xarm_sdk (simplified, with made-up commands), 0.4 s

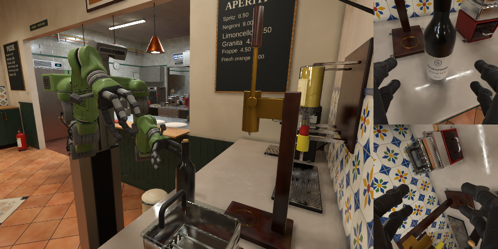R 603 -352 374, 72 -6 -69, -64 32 -70, 75, tips 18 -46 147, 18 45 146, -18 45 146, -18 -45 146. L 552 -88 175, 82 -31 -48, -35 -94 1, 112, tips 18 64 146, 18 -64 146, -18 -64 146, -18 64 146. Camera 993 -686 474, -52 83 -20, 85 53 0
right.set_servo_cartesian([603.2, -352.1, 373.9, -134.4, 10.9, -105.5])
right.set_gripper_position(503)
right.move_thumb(18.4, -45.7, 146.5)
right.move_index(18.4, 44.9, 146.4)
right.move_middle(-18.4, 44.9, 146.4)
right.move_ring(-18.4, -44.9, 146.4)
left.set_servo_cartesian([551.6, -88.0, 174.9, 179.3, -61.2, -20.0])
left.set_gripper_position(752)
left.move_thumb(18.4, 63.7, 146.3)
left.move_index(18.4, -63.9, 146.5)
left.move_middle(-18.4, -63.9, 146.5)
left.move_ring(-18.4, 63.9, 146.5)

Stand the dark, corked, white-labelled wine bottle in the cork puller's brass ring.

right.set_servo_cartesian([603.9, -342.3, 390.1, -129.9, 7.7, -101.0])
right.set_gripper_position(504)
right.move_thumb(18.4, -45.5, 146.5)
right.move_index(18.4, 45.3, 146.4)
right.move_middle(-18.4, 45.3, 146.4)
right.move_ring(-18.4, -45.3, 146.4)
left.set_servo_cartesian([568.6, -95.6, 167.4, 179.4, -61.2, -20.0])
left.set_gripper_position(665)
left.move_thumb(18.4, 57.1, 146.3)
left.move_index(18.4, -57.3, 146.5)
left.move_middle(-18.4, -57.3, 146.5)
left.move_ring(-18.4, 57.3, 146.5)
